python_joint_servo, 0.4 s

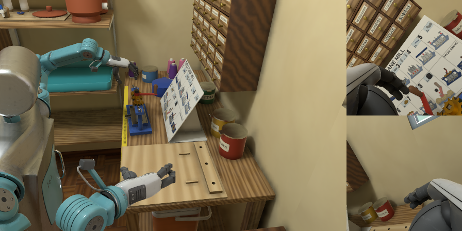R joints 44 35 17 138 75 -91 81, 443 -198 1148, 17 90 -40, 98 -18 2, 96, tips 15 -12 123, 21 106 124, 4 106 125. L joints 92 104 -56 125 77 -65 23, 440 473 1099, 27 19 -94, -96 3 -27, 62, tips 15 -8 125, 24 -85 126, 6 -85 125. Torso joints 235. Base. Camera 393 -677 1616, 20 82 -54, 98 -22 3
right.servo_j([0.762, 0.617, 0.289, 2.414, 1.317, -1.584, 1.414])
right.gripper.move(0.096)
right.move_thumb(0.015, -0.012, 0.123)
right.move_index(0.021, 0.106, 0.124)
right.move_middle(0.004, 0.106, 0.125)
left.servo_j([1.614, 1.819, -0.973, 2.189, 1.350, -1.128, 0.394])
left.gripper.move(0.062)
left.move_thumb(0.015, -0.008, 0.125)
left.move_index(0.024, -0.085, 0.126)
left.move_middle(0.006, -0.085, 0.125)
torso.move(0.235)
base.move(0.000, 0.000, 0.000)

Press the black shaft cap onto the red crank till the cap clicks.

left.servo_j([1.617, 1.837, -0.975, 2.210, 1.348, -1.113, 0.398])
left.move_middle(0.006, -0.086, 0.125)
